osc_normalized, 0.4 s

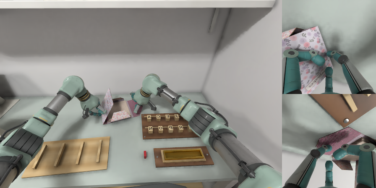R 695 -40 16, 34 29 -89, -22 95 23, 10, tips 0 1 146, 17 10 109, -16 10 109. L 650 172 14, 15 -27 -95, -45 84 -31, 10, tips 0 1 147, 16 -10 108, -16 -10 108. Base. Camera 110 -8 565, 78 -8 -62, -10 -100 0

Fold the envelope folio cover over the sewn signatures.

[-0.001, 0.003, 0.001, 0.000, 0.000, 0.000, 0.74, 0.000, -0.007, -0.004, 0.000, 0.000, 0.000, 0.000, 0.000, 0.000, 0.002, -0.018, 0.033, 0.000, 0.000, 0.000, 0.87, 0.000, 0.000, 0.000, 0.006, 0.002, 0.003, 0.000, 0.000, 0.000, 0.000, 0.000, 0.000]
